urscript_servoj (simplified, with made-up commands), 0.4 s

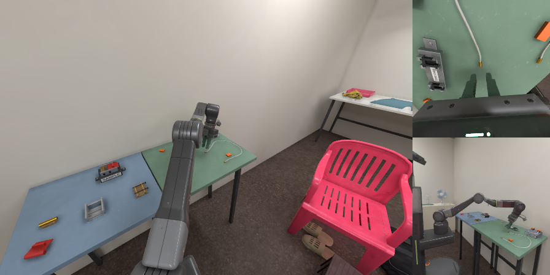R joints 36 69 18 10 109 33, 595 -430 54, -12 30 -95, -93 -38 0, 21. Torso joints 346. Base. Camera -89 -47 591, 74 -42 -52, -49 -87 0
servoj([0.6368, 1.1970, 0.3214, 0.1778, 1.9020, 0.5814])
rq_move(206)
set_torso([0.346])
set_base([0.000, 0.000, 0.0000])

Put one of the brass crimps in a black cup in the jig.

servoj([0.6440, 1.2065, 0.3228, 0.1941, 1.9061, 0.5967])
set_base([0.000, 0.000, -0.0001])
